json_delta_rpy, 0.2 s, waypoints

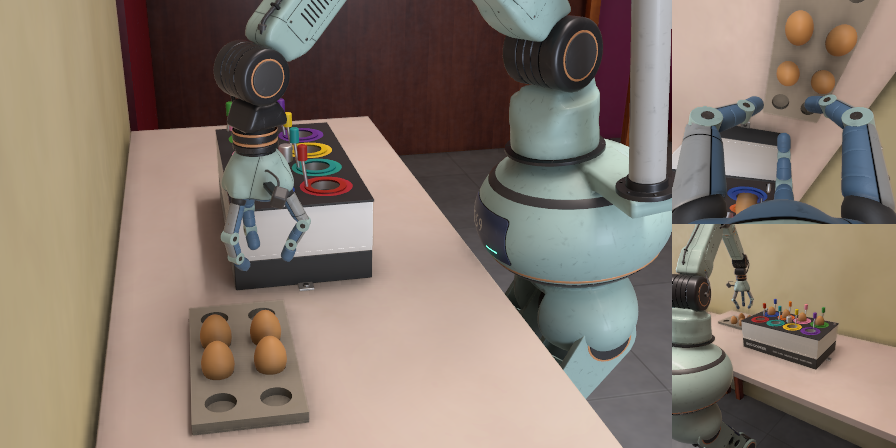R 485 211 146, -1 -2 -100, 95 -32 0, 54, tips 0 -35 146, 31 18 147, -30 17 147. Base. Camera 589 1263 655, -18 -90 -41, -98 20 -1

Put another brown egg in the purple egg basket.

{"arm": {"position": {"x": 2.6, "y": 19.4, "z": -36.2}, "rotation": {"roll": 0.5, "pitch": -0.2, "yaw": 1.0}, "index": {"index_x": -0.2, "index_y": -0.4, "index_z": -0.8}, "middle": {"middle_x": -0.8, "middle_y": 0.3, "middle_z": 0.0}}, "base": {"forward": 0.0, "left": -0.2, "turn_left": 0.0}}
